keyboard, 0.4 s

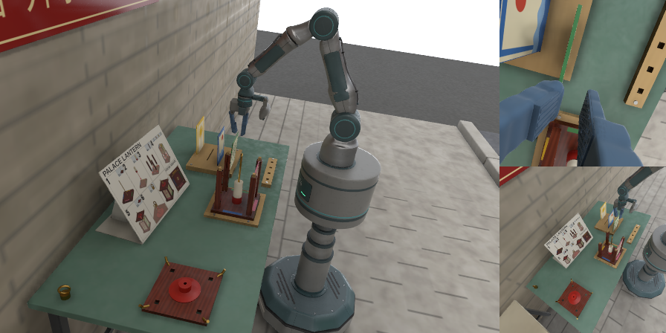R 45 760 1561, 0 100 -1, 98 -1 -19, 20. Base. Camera 985, 6 51 86, 99 -11 0

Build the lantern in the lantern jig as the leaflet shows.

> a15 f6 w50
